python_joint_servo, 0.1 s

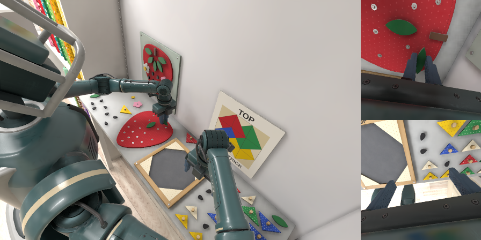R joints 94 71 -87 123 -85 95 -132, 369 -288 169, 1 0 -100, 8 -100 0, 110. L joints 65 21 -65 82 64 -100 143, 512 96 56, 0 0 -100, 100 0 0, 17. Torso joints 383. Base. Camera 79 -434 742, 52 49 -70, 75 -66 9
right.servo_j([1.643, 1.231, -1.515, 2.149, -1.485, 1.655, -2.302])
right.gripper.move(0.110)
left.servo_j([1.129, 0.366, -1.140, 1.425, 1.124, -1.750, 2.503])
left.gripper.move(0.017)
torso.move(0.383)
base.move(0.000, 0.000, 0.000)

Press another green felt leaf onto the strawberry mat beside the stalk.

right.servo_j([1.644, 1.231, -1.515, 2.150, -1.485, 1.655, -2.301])
left.servo_j([1.114, 0.336, -1.155, 1.369, 1.099, -1.715, 2.482])
left.gripper.move(0.008)
